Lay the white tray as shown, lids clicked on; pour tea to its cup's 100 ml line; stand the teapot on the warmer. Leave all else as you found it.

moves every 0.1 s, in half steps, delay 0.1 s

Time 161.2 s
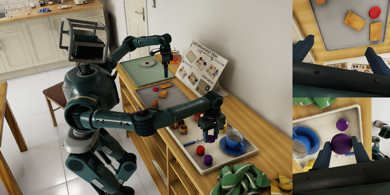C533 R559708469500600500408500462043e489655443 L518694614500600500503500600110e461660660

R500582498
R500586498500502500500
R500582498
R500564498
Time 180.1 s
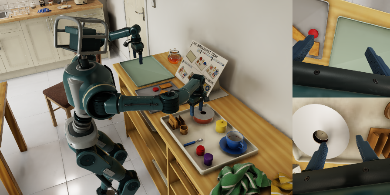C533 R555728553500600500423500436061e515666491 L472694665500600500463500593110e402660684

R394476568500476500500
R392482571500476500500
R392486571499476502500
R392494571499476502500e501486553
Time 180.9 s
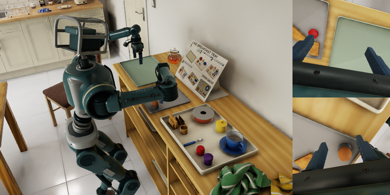C533 R510724583500600500451500413061e515660507 L472694665500600500463500593110e402660684

R440510538500486500500
R468508521500492500500
hold
hold
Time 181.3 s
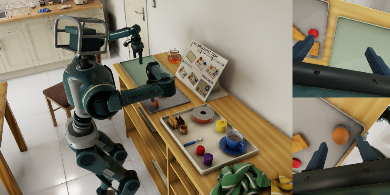C533 R499725590500600499459500409061e514661517 L472694665500600500463500593110e402660684

hold
hold
R501502504
R501510506
R501532504
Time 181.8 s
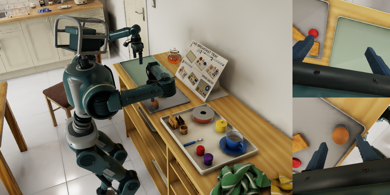C533 R499726590500600500459500409061e514661518 L472694665500600500463500593110e402660684

R500554502
R500552502502500501500
R500538500
R500520500500500500500
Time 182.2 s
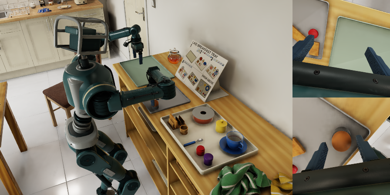C533 R499735591500600500459500409061e514666519 L472694665500600500463500593110e402660684

hold
R500500500
R500498500500500500497
R500498500500500500496
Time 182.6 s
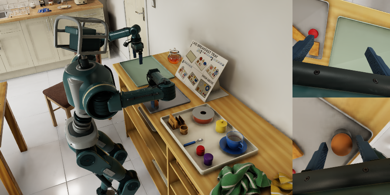C533 R499737591500600500459500409061e514668519 L472694665500600500463500593110e402660684

R500500500500500500497
hold
R500500500500500500497
hold
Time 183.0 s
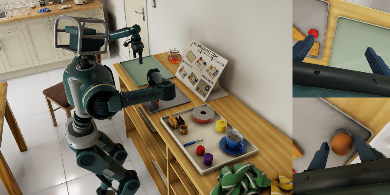C533 R499737591500600500459500409055e514668519 L472694665500600500463500593110e402660684

R500500500500500500497
hold
R500500500500500500497
hold
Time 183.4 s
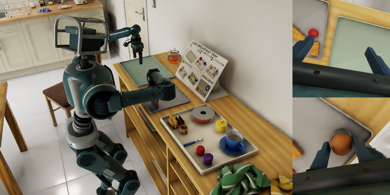C533 R499737591500600500459500409049e514668519 L472694665500600500463500593110e402660684

R500500500500500500497
hold
R500500500500500500497
hold
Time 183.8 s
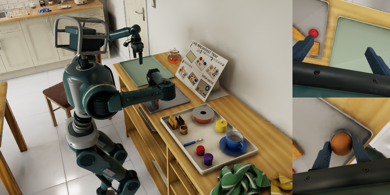C533 R499737591500600500459500409041e514668519 L472694665500600500463500593110e402660684

R500500500500500500497
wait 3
R500476500
R503454495
R520444466500506500500
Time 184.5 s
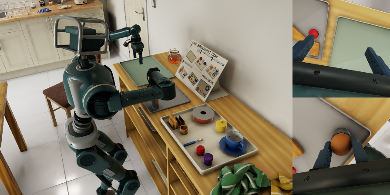C533 R499734591500600500459500409041e514667519 L472694665500600500463500593110e402660684

R537448433500514500500
R547450416500518500500
R546452414500518500500
R546456414500516500500
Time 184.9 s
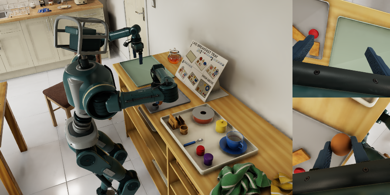C533 R507723577500600500450500413041e515661506 L472694665500600500463500593110e402660684

R548458411500516500500e489476408
R550460411498516500500
R550462411498518500500
R550466411500518500500
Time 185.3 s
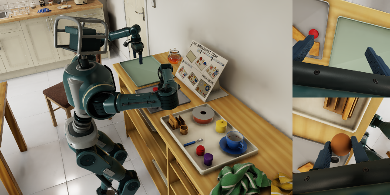C533 R516715560500600500441500419041e513656486 L472694665500600500463500593110e402660684

R549468409500516500500
R550470407498516500500
R553472408498518500500
R553476408500518498500
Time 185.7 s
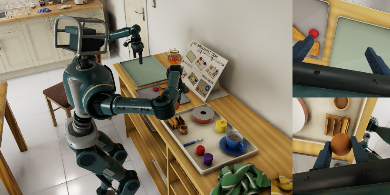C533 R528707538499600500430500428041e508656469 L472694665500600500463500593110e402660684

R549480409500518498500
R544486421500516500500
R534490440500512500500e478498469
R518494466498508500500
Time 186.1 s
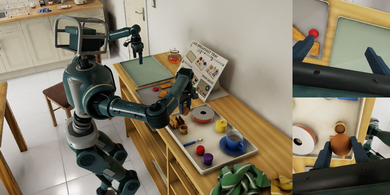C533 R537704522500600501423500437041e501657457 L472694665500600500463500593110e402660684

R505498488
hold
hold
R500500500
R500504502
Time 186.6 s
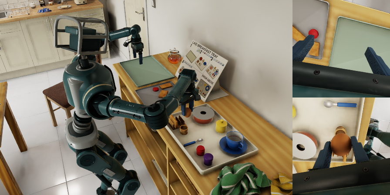C533 R539703518499600500420500440041e500657455 L472694665500600500463500593110e402660684

R499524511
R495550520
R490572527
R489582530
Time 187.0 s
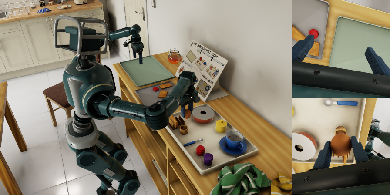C533 R539706519500600500420500439041e501658456 L472694665500600500463500593110e402660684

R488574528
R493556520
R497530511
hold
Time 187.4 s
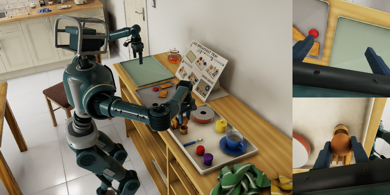C533 R537724525500600500420499439041e504663459 L472694665500600500463500593110e402660684

hold
hold
R502508501
R502518501
R502526500
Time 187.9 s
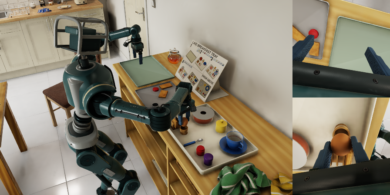C533 R537725526500600500420500439041e504664459 L472694665500600500463500593110e402660684

R500528500
R500528500
R500522500
R500512500
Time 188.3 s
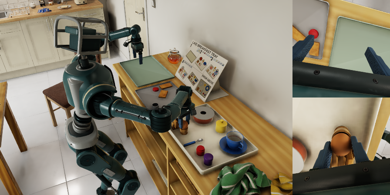C533 R537731526500600500420500439041e504666460 L472694665500600500463500593110e402660684

hold
hold
hold
R500500500500500500516
